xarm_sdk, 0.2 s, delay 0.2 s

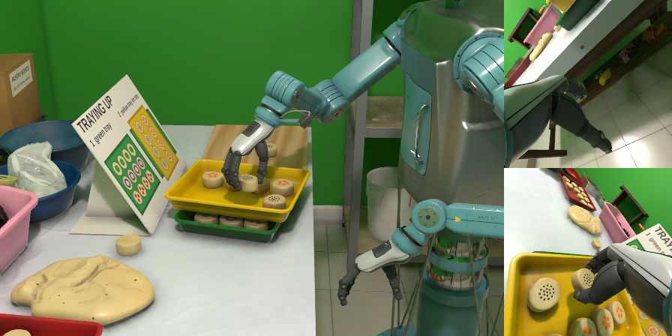R 527 58 888, 0 0 -100, 89 45 0, 40, tips 15 19 125, 21 74 125, 4 74 126. L 275 240 695, 0 0 -100, -100 0 0, 96, tips 15 12 123, 21 -106 124, 4 -106 125. Base. Camera 560 1309 1449, -3 -92 -39, -100 4 -1
right.set_servo_cartesian([526.8, 58.3, 888.2, 179.9, -0.1, 116.6])
right.set_gripper_position(351)
right.move_thumb(15.2, 19.2, 124.5)
right.move_index(21.3, 74.2, 125.4)
right.move_middle(4.0, 73.6, 126.0)
left.set_servo_cartesian([275.1, 240.2, 695.4, 180.0, 0.0, -90.0])
left.set_gripper_position(850)
left.move_thumb(15.2, 12.0, 123.1)
left.move_index(21.2, -105.6, 124.2)
left.move_middle(4.1, -106.2, 125.3)
base.move(0.0, 0.0, 0.0)

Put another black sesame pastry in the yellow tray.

right.set_servo_cartesian([526.2, 58.3, 844.9, 179.9, -0.1, 116.6])
right.set_gripper_position(221)
right.move_thumb(15.9, 28.2, 123.3)
right.move_index(21.1, 68.8, 124.6)
right.move_middle(4.0, 69.8, 125.2)
base.move(0.2, 0.0, 0.0)
